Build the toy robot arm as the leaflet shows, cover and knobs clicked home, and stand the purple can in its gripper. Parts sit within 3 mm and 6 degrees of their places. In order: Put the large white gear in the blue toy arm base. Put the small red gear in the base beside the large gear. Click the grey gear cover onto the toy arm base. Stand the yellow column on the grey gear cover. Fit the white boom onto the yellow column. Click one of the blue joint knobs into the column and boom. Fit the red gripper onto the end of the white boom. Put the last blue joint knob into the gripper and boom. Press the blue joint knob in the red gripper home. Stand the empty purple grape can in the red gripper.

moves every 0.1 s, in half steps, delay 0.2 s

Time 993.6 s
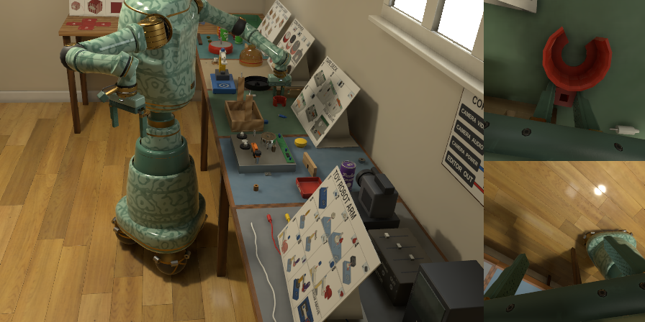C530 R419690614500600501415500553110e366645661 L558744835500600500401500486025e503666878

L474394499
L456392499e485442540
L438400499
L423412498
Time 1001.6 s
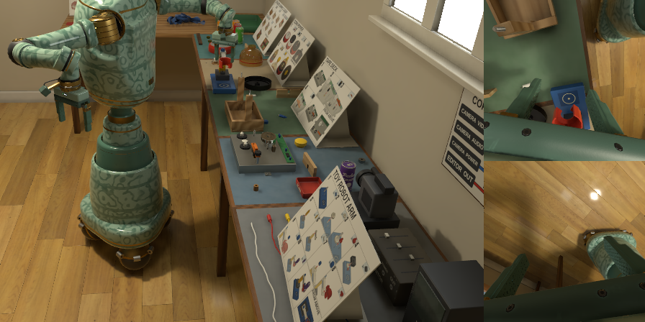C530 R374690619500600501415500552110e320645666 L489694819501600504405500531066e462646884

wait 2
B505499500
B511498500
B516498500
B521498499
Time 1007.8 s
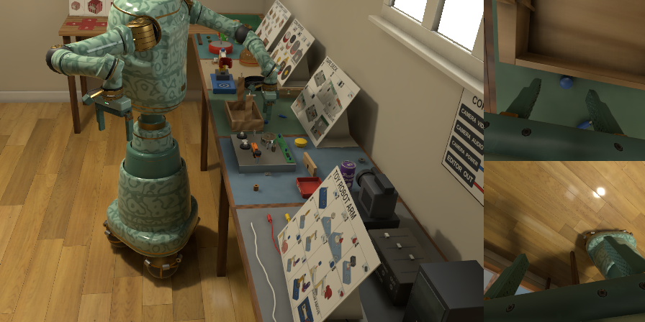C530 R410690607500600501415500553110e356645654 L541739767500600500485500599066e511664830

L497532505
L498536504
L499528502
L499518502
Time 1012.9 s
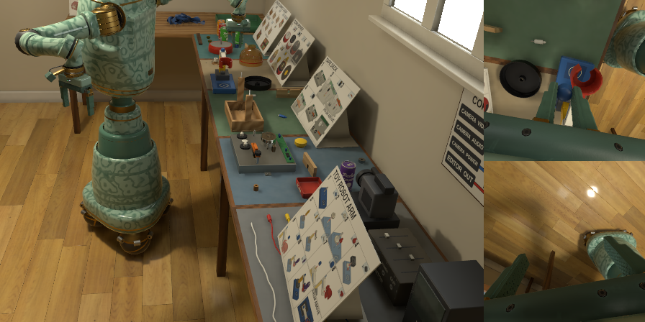C530 R365690652500600501415500552110e311645699 L499685848499600504401500486021e459623906

B476516500
B483511501
B491506501
hold
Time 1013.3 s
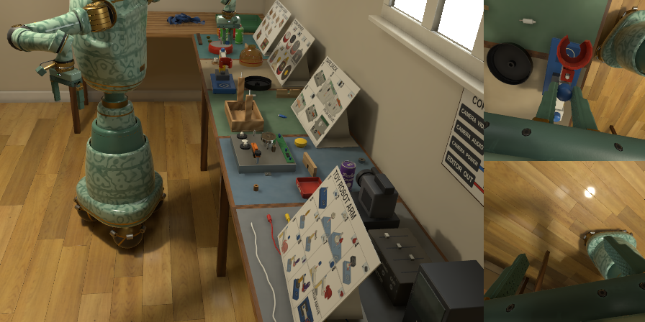C530 R356690661500600501415500552110e302645708 L490685858499600504401500486021e450623915

hold
hold
hold
hold
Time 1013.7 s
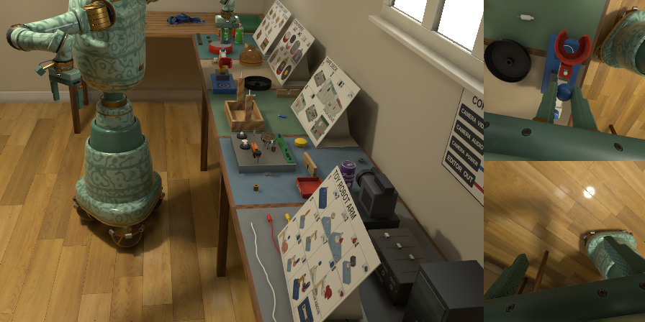C530 R356690661500600501415500552110e302645708 L490685858499600504401499486021e449623916

hold
hold
L498526499
L496552498
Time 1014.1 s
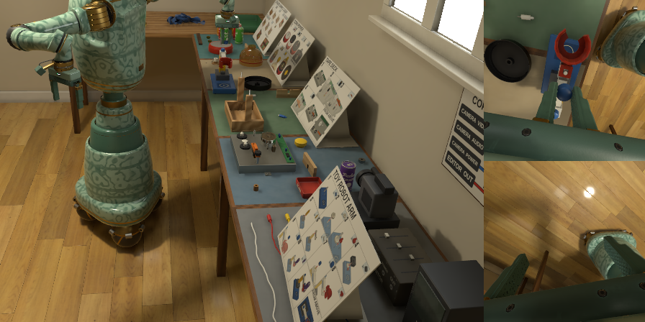C530 R356690661500600501415500552110e302645708 L490685858499600504401500486021e450623916

L497560496498502499500
L499552497
L498532499
L500510500501500498500
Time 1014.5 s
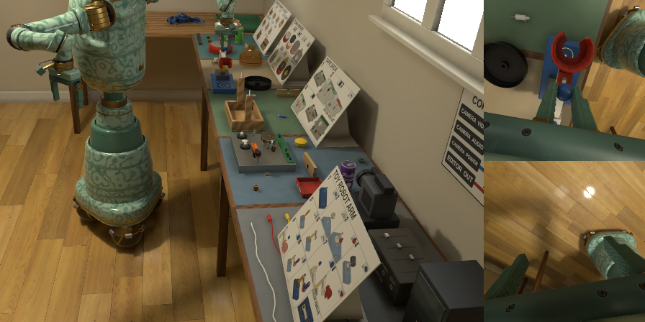C530 R356690661500600501415500552110e302645708 L489696857499600504401499487021e451629916

hold
hold
L497508505
L496514509498500499500
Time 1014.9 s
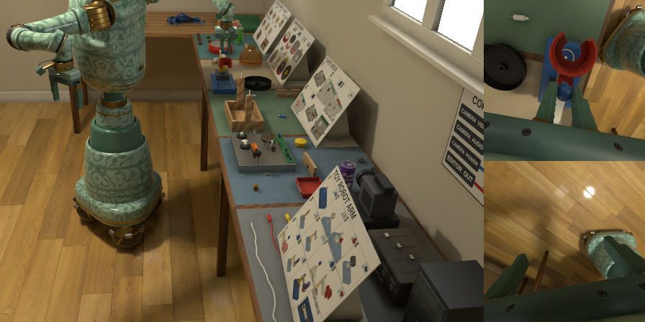C530 R356690661500600501415500552110e302645708 L489697857500600504401500487021e451630916

L497516507
L499512502
L500512500
L500510500
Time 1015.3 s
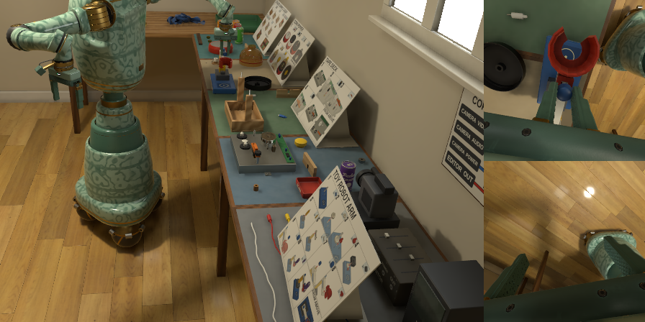C530 R356690661500600501415500552110e302645708 L489700859500600503401500487021e450632917

hold
hold
hold
L500504500
L499508502
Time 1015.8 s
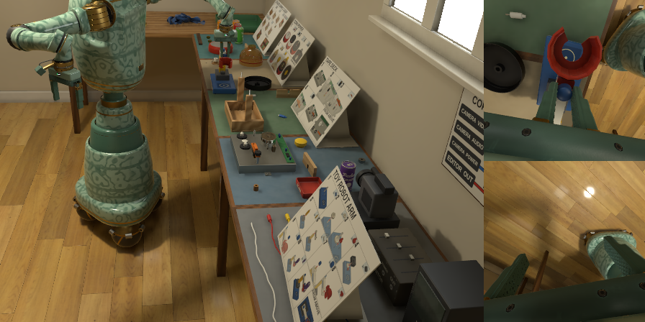C530 R356690661500600501415500552110e302645708 L489702859500600503401501487021e450632917

hold
hold
hold
L500500500500500500540
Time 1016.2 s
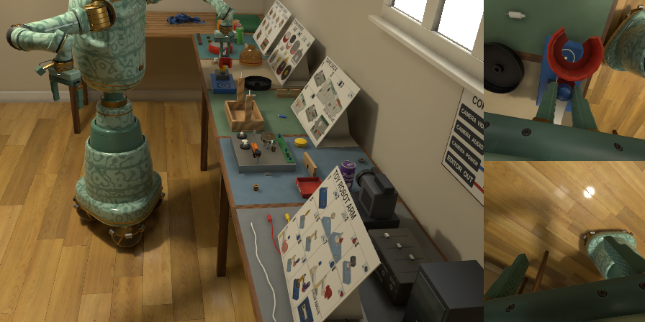C530 R356690661500600501415500552110e302645708 L489703859500600503401500487021e450633917

L500500500500500500540
L500500500500500500537
hold
hold
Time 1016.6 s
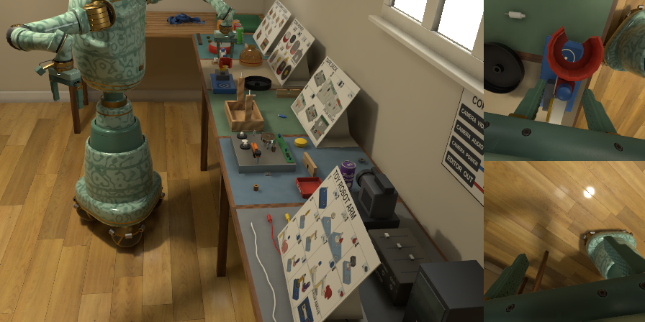C530 R356690661500600501415500552110e302645708 L489703859500600503401500487061e450633917

hold
L500502500501500489500
L499504502500502467500
L499508502504504442500
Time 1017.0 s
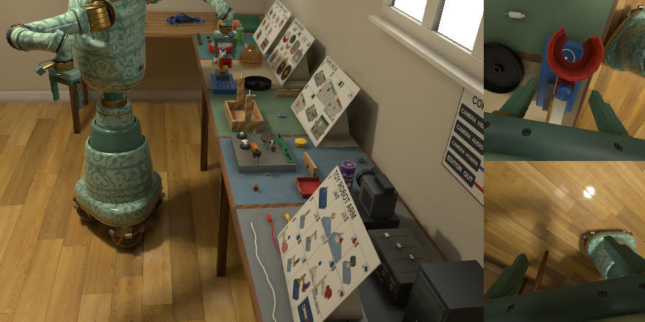C530 R356690661500600501415500552110e302645708 L489703859501600503401501487076e450633917

L499512502507504421500
L503510499510504411500
L508508497509504409500
L512504497510504407500
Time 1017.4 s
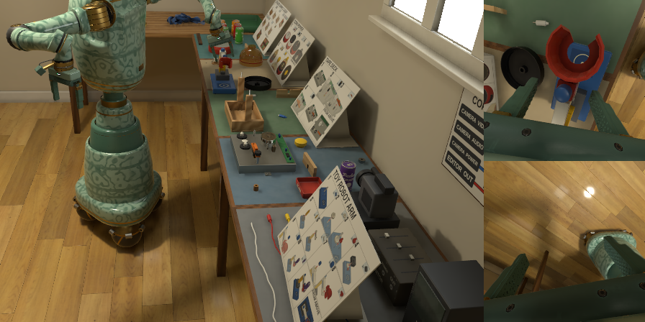C530 R356690661500600501415500552110e302645708 L489706859545589507412546490076e447637923

L514500498511504408500
L510496498511504418500e503584466
L507496499509504435500e498568472
L504496500506502456500
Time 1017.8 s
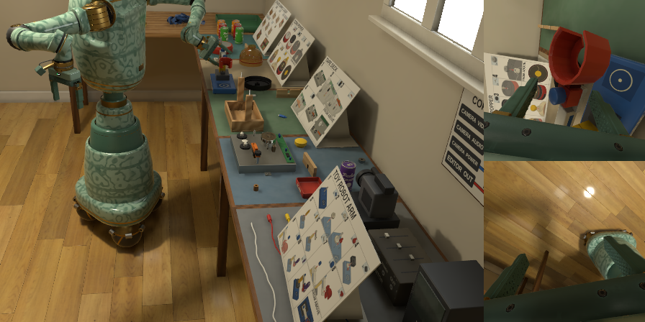C530 R356690661500600501415500552110e302645708 L492707859590543510458590497076e448653918

hold
hold
hold
L501502503501500498487
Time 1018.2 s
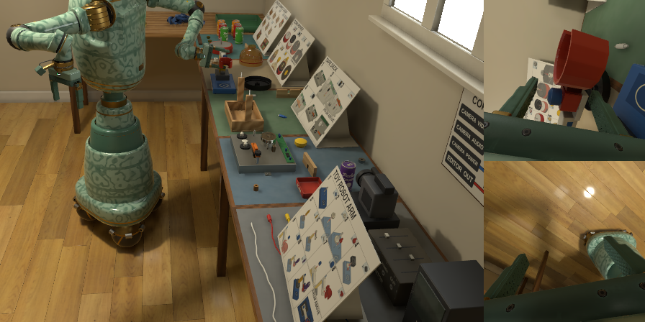C530 R356690661500600501415500552110e302645708 L493706859598518510482598500076e447659916

L503502504501500498460
L501502503500500500464
hold
hold
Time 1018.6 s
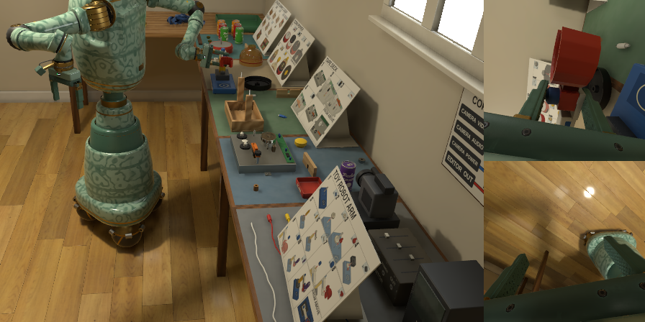C530 R356690661500600501415500552110e302645708 L493707859598517510483598500046e447659916

hold
hold
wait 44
L500498500500500500514
hold
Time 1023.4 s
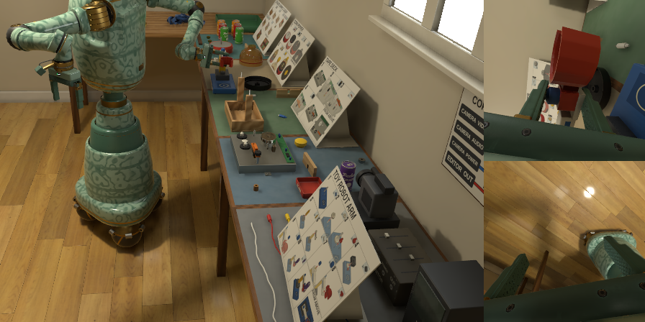C530 R356690661500600501415500552110e302645708 L493707859598518510482598500046e447659916

hold
hold
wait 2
L494500499498500521511
L487498500496498545516e506446519
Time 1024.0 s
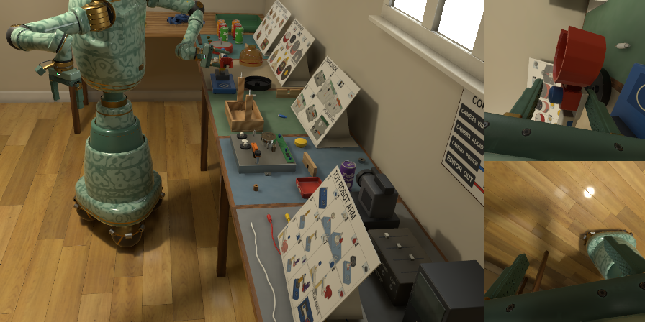C530 R356690661500600501415500552110e302645708 L493706859598518510482598500060e447659916

L480490499492498567500e505418527
L474484499491498582500e498404532
L477474498490496590500
L483466498490496590500
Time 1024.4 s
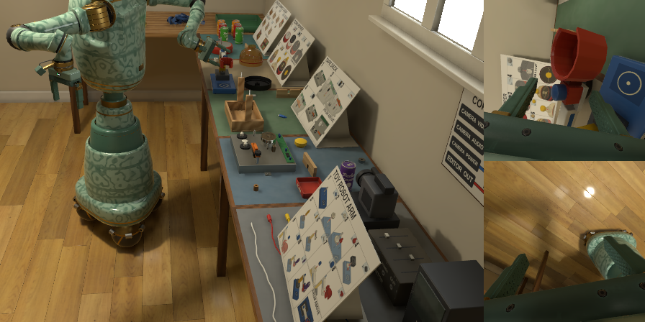C530 R356690661500600501415500552110e302645708 L489705859580559509441581496076e448644921

L496460500489496592500
L507454499487494591500
L519448489485488577500
L524446478487480558500
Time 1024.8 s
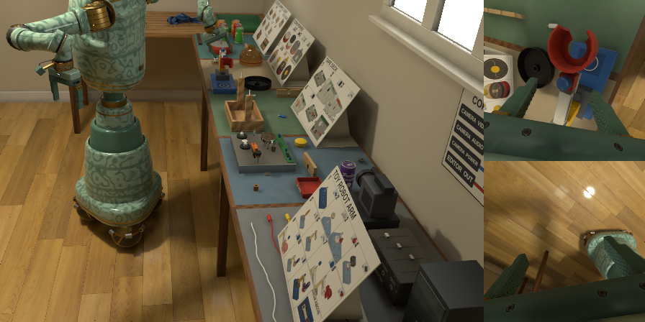C530 R356690661500600501415500552110e302645708 L488697859527596505405528489076e447629923

L523452471491476533500
L517464470497476512500
L509478482500484500500
hold
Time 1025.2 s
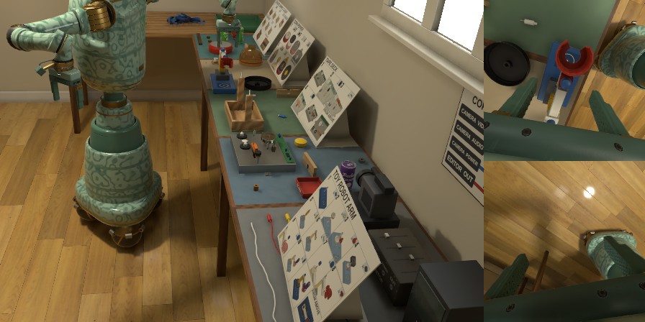C530 R356690661500600501415500552110e302645708 L492687854499600500404499473076e451624913

hold
L499500502500500500500
hold
B501499500
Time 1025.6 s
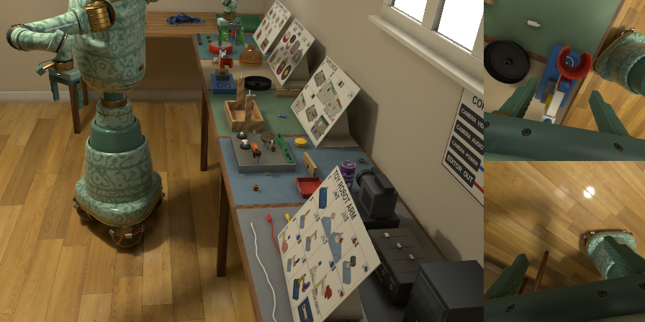C530 R356690661500600501415500552110e302645708 L493686853500600500404500470076e451623912

B502496500
B504493500
L499500497 B507490500
B509488500
B511485500
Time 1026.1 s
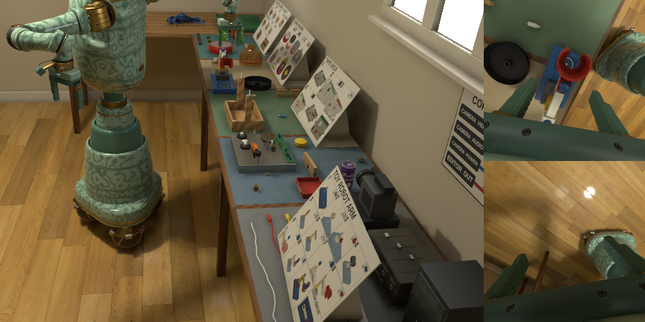C530 R357690659500600501415500552110e303645705 L493686851500600500404500470076e453623909

B513482500
B515479500
B516476499
B518474499
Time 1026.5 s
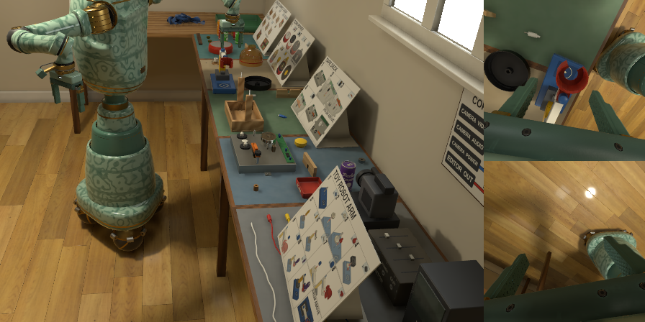C530 R360690652500600501415500552110e307645697 L497686843500600500404500470076e457623901

B520472500
B522469500
B523467500
B525464499
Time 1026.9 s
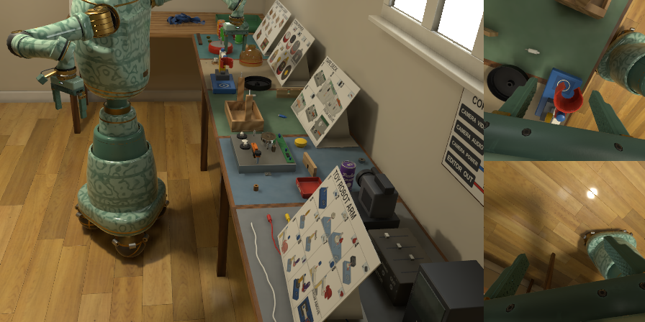C530 R366690639500600501415500552110e313645684 L503686830500600500404500471076e463623887

B526463499
B527461500
B529459500
B530457499
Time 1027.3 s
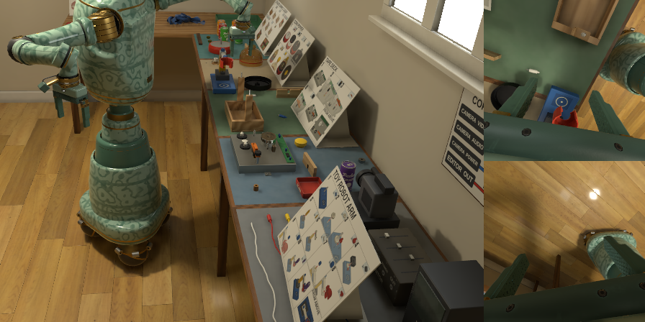C530 R373690621500600501415500552110e320645666 L510686812500600500404500471076e471623869

B531455499
B532454500
B533453500
B534452499
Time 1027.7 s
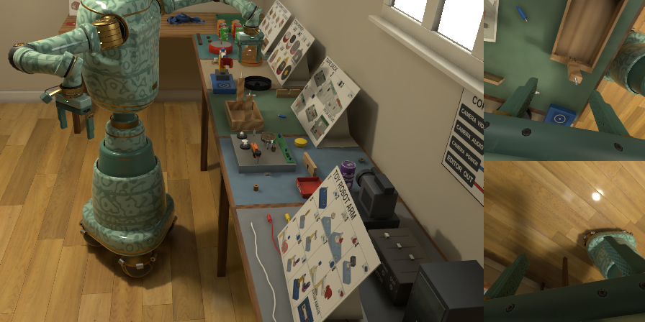C530 R382690601500600501415500553110e330645645 L520686791500600500404500471076e480623848

B535451499
B535449499
B535449500
B536449500
